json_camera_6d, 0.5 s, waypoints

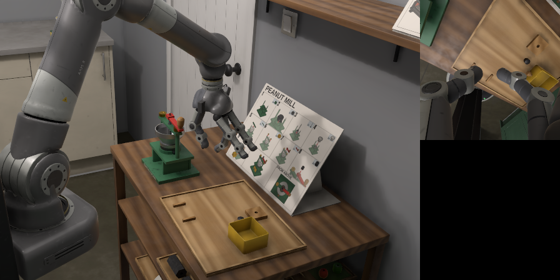R 5 11 1433, -1 90 43, 85 24 -47, 21, tips 0 -24 175, 30 121 161, 0 21 178, -30 124 157. Camera 855, 4 -89 -45
{"arm": {"position": [0.005, 0.011, 1.433], "rotation": [0.528, -0.365, 0.767, 0.849, 0.236, -0.473], "gripper": 0.021, "thumb": [0.000, -0.024, 0.175], "index": [0.030, 0.121, 0.161], "middle": [0.000, 0.021, 0.178], "ring": [-0.030, 0.124, 0.157]}}

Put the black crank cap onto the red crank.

{"arm": {"position": [0.091, 0.183, 1.393], "rotation": [0.468, -0.379, 0.798, 0.883, 0.222, -0.413], "gripper": 0.027, "thumb": [0.000, -0.026, 0.176], "index": [0.030, 0.126, 0.156], "middle": [0.000, 0.024, 0.179], "ring": [-0.030, 0.125, 0.157]}}
